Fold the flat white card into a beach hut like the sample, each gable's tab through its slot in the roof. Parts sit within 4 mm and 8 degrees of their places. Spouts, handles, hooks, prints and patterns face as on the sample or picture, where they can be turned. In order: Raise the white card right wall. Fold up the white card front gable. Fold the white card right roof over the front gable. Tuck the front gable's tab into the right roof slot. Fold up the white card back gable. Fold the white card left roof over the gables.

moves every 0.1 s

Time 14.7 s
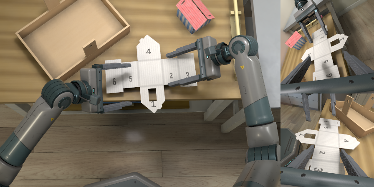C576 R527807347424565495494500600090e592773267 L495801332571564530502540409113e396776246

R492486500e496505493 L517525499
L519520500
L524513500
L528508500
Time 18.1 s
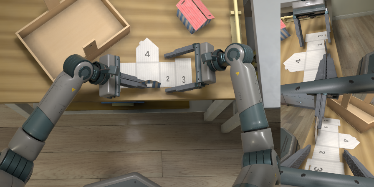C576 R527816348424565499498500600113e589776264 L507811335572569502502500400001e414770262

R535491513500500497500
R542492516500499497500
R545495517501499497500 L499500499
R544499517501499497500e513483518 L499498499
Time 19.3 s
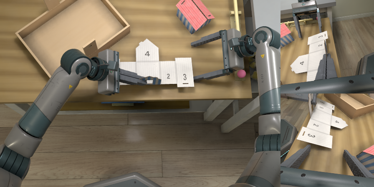C576 R549816358428570498497500600113e597766274 L507801335572570501502500400001e412768264

R486495498 L500502499
R490495498 L500508499
R492492499 L499517499
R492489499 L501523499
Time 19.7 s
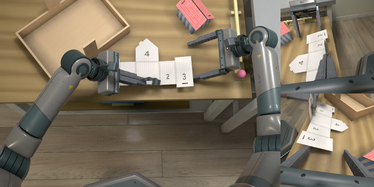C576 R546815358428570498497500600113e596767274 L507804335572570501502499400001e412768264

R491485499 L501526499e509507493
R489481499500501499500 L501523499
R484475499 L500516499
R479471499
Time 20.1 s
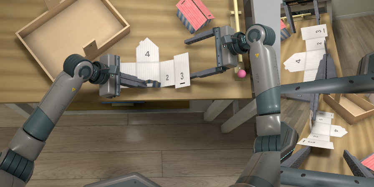C576 R542809358429570498498500600113e596767274 L507811335572569501502500400001e414770262

R473470499500500499500e492501507
R469473498500500498500e488502508
R465479498e485504509
R464484498500500498500e485504508
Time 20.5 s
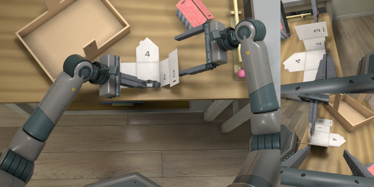C576 R533801357430572498498500600113e594767275 L507811335572569501502500400001e414770261

R465489498e484505508
R468493499500500499500
R472497498500500499500
R478499499
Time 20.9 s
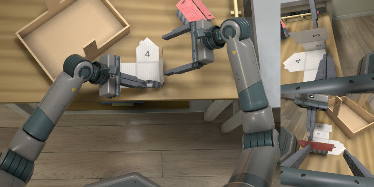C576 R524799357431573498498500600113e589769277 L507811335572569501502500400001e414770261

R483500499
R487501499
R490502499
R492503499
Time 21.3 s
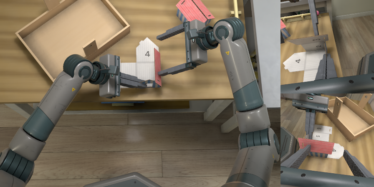C576 R519799357432573498497500600113e587770278 L507811335572569501502500400001e414770261

R494503499
R495502499
hold
R498501500
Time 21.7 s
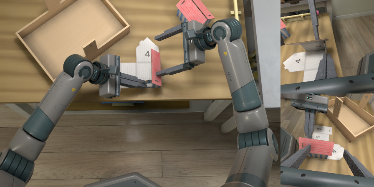C576 R517800357432573498498500600113e586770278 L507811335572569501502500400001e414770262

hold
hold
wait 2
R499500499
R498501499
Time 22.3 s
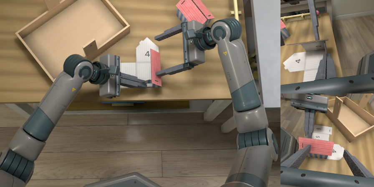C576 R517801357431573498497500600113e586770278 L507811335572570501502500400001e414770262

R497502499
R496502499
R496503499
R496502499
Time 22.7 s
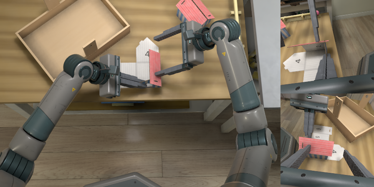C576 R517801357431573498498500600113e585770278 L507811335572570501502500400001e414770262

hold
hold
R506501499501499502500
R515501499501497505500
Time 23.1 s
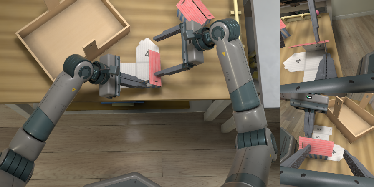C576 R517802357431572497497500600113e585770278 L507811335572569501502500400001e414770262

R528502499500495508500e509497498 L500501499
R536500499500493510500 L501500499
R538502499500492508500 L506498498
R537504499500492505500 L512494498
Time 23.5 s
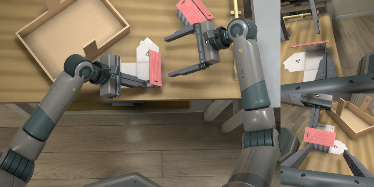C576 R528803357425565492489500599113e589769278 L508811335572570501502500400001e415770262

R534509499500492502500 L520489497
R534515499500492501500 L525485497500501500500
R533520499500492500500 L528483497
R532524499500493500500 L528483498
